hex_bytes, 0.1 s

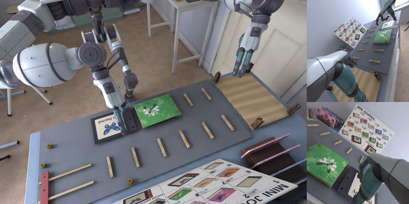R -154 578 387, 0 100 0, 41 0 -91, 83, tips 12 -9 152, 28 39 99, 6 152 151. L 376 508 603, 0 100 0, 34 0 94, 119, tips 22 14 152, 30 -130 154, 6 -130 154. Base. Camera 1449, -2 80 60, 100 3 0

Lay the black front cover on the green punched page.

7A27FB8738008008004B58008008008008067EA800800800800800800800800800000800800800800800800800800800800800800
